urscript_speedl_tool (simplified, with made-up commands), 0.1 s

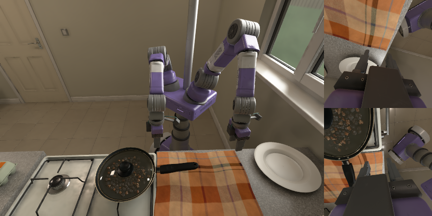R -38 593 526, -4 100 0, -11 -1 99, 50. L 335 592 501, 11 99 0, -11 1 99, 50. Camera 1604, -1 60 80, 100 2 0

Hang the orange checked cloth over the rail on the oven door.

right: speedl(in_tool([-0.042, -0.037, 0.196, -0.05, 0.05, 0.17]), a=5)
right: rq_move(120)
left: speedl(in_tool([-0.021, 0.025, 0.199, -0.01, -0.08, 0.17]), a=5)
left: rq_move(119)
